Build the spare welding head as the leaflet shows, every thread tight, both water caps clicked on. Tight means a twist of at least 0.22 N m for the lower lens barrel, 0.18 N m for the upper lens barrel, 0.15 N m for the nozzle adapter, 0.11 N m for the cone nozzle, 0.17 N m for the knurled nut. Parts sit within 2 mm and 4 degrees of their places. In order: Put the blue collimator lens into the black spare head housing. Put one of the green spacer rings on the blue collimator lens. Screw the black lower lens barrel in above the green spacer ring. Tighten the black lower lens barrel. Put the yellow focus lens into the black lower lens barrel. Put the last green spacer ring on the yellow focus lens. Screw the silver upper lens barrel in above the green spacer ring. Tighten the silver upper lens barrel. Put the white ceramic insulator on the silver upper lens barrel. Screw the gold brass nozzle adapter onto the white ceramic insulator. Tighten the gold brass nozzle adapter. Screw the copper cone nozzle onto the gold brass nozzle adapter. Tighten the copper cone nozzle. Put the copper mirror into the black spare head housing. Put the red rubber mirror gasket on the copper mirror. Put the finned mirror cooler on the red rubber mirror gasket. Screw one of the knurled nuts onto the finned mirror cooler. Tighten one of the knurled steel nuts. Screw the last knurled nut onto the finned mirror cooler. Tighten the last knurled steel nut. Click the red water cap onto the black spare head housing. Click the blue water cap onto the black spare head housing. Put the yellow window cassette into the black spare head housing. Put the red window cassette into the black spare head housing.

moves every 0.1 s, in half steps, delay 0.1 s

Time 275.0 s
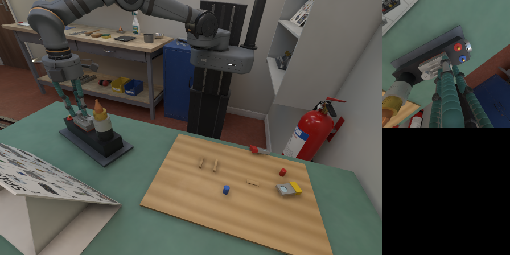C537 R401593395500600500402500521031e450499421

R500500500500392498500
R500500500500394498500
R500500500500394500500
R500500500500392500500e497494503
R500500500500392500500
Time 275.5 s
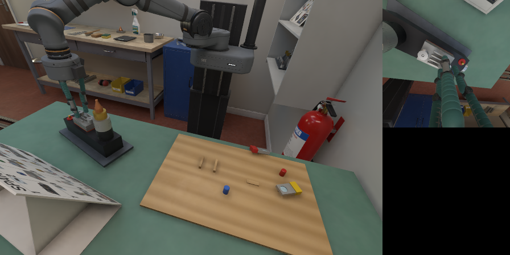C537 R401593395500600500429500429031e448496422

R500500500500400500500
R498500502500438500500
R500500502500478500500
hold
hold
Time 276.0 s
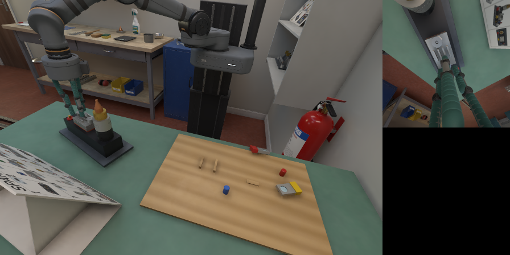C537 R401593395500600500480500402031e447495423

R500500498500500500482
R500500500500506500500
R500500500500542500500
R500500500500582500500
R500500500500602500500
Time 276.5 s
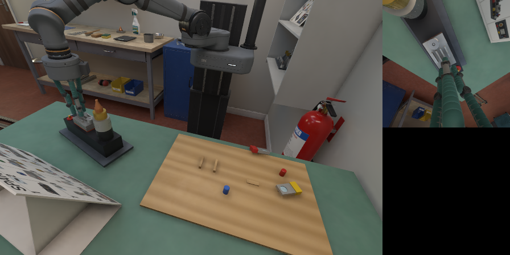C537 R401593395500600500460500408023e447495423

R500500500500604500500
R500500500498604500500
R500500498498604500500e509516494
R498500498500604500500
R498500498500604500500
